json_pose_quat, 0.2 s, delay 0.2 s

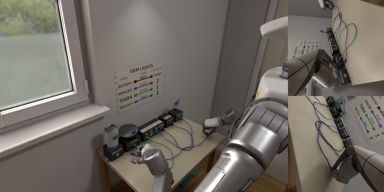R 387 -318 29, 18 -33 -92, 92 38 5, 1, tips 17 38 133, 18 61 134, 7 49 67, -11 47 60. L 547 232 121, 77 17 -61, -21 98 0, 16, tips 15 -28 134, 16 -74 135, 7 -47 80, -11 -43 71. Base. Camera 68 752 777, 58 -71 -41, -78 -63 -1
{"right": {"position": [0.387, -0.318, 0.029], "rotation": [0.173, 0.550, 0.812, -0.088], "gripper": 0.001, "thumb": [0.017, 0.038, 0.133], "index": [0.018, 0.061, 0.134], "middle": [0.007, 0.049, 0.067], "ring": [-0.011, 0.047, 0.060]}, "left": {"position": [0.547, 0.232, 0.121], "rotation": [0.437, -0.094, 0.893, 0.047], "gripper": 0.016, "thumb": [0.015, -0.028, 0.134], "index": [0.016, -0.074, 0.135], "middle": [0.007, -0.047, 0.080], "ring": [-0.011, -0.043, 0.071]}, "base": [0.000, 0.000, 0.000]}

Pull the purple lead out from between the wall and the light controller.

{"right": {"position": [0.387, -0.319, 0.014], "rotation": [0.173, 0.550, 0.812, -0.087], "gripper": 0.000, "index": [0.017, 0.062, 0.134]}, "left": {"position": [0.547, 0.233, 0.121], "index": [0.016, -0.073, 0.135]}}
